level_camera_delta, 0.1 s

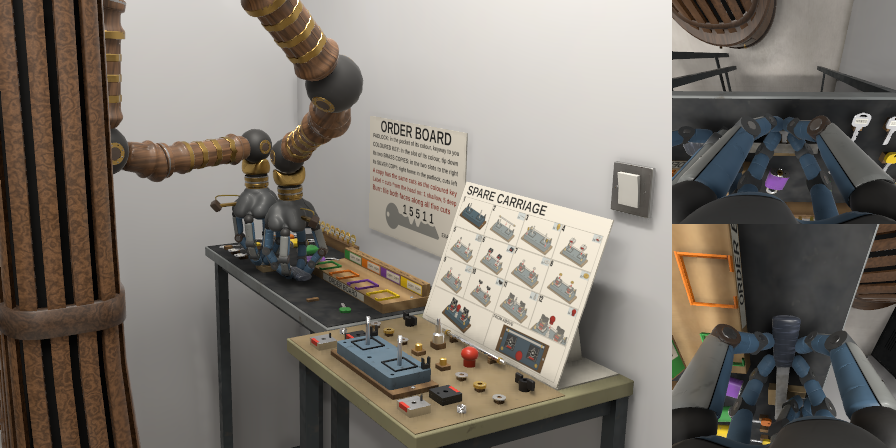R -99 572 1968, 5 100 4, -97 3 23, 36, tips 0 -30 176, 26 7 176, 4 25 176, -24 -7 175. L -193 563 2049, 1 100 -1, -96 2 30, 10, tips 0 10 179, 12 -1 179, 0 -20 180, -21 1 179. Base. Camera 598, 0 23 97, 100 0 0

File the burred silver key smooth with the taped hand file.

R513500476499500499485t501519489i482478489m481477486r519521489 L502501498501501501490t500486492i478501486m500522487r522499487 B500500500
